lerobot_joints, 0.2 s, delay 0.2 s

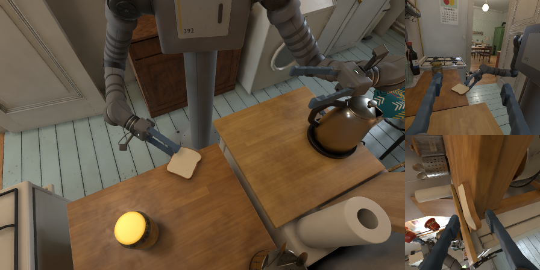R joints -19 26 1 124 -117 59 18, 427 -146 12, 55 77 -31, -18 -25 -95, 56. L joints 11 38 19 112 -88 113 -93, 398 251 275, 1 -100 -7, -99 -1 -10, 124. Camera 781 -80 700, -51 6 -86, 11 99 0
{"right_j1.pos": -18.6, "right_j2.pos": 25.8, "right_j3.pos": 1.5, "right_j4.pos": 123.8, "right_j5.pos": -116.5, "right_j6.pos": 59.5, "right_j7.pos": 17.9, "right_grip.pos": 45, "left_j1.pos": 11.4, "left_j2.pos": 38.4, "left_j3.pos": 19.0, "left_j4.pos": 111.8, "left_j5.pos": -88.4, "left_j6.pos": 112.8, "left_j7.pos": -93.0, "left_grip.pos": 100}

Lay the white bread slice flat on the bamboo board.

{"right_j1.pos": -16.7, "right_j2.pos": 24.9, "right_j3.pos": -0.6, "right_j4.pos": 123.0, "right_j5.pos": -119.1, "right_j6.pos": 59.2, "right_j7.pos": 19.5, "right_grip.pos": 45, "left_j1.pos": 11.4, "left_j2.pos": 38.4, "left_j3.pos": 19.0, "left_j4.pos": 111.8, "left_j5.pos": -88.4, "left_j6.pos": 112.8, "left_j7.pos": -93.0, "left_grip.pos": 100}
